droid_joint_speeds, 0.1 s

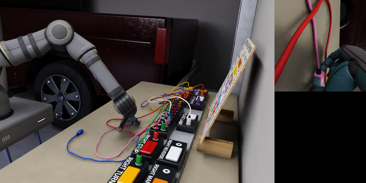R joints -44 60 -27 87 -83 -71 -14, 463 350 3, 43 58 -69, -80 60 0, 3, tips 15 27 91, 15 49 92, 6 36 56. Torso joints 565. Base. Camera 773 -548 432, -32 90 -29, 94 35 6

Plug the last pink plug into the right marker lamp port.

[-0.08, -0.33, -0.10, 0.17, -0.15, -0.04, 0.17, 1.00, 0.000, 0.000, 0.000, 0.000, 0.000, 0.000, 0.000, 0.000, -0.014, 0.000, 0.000, 0.000, 0.00]
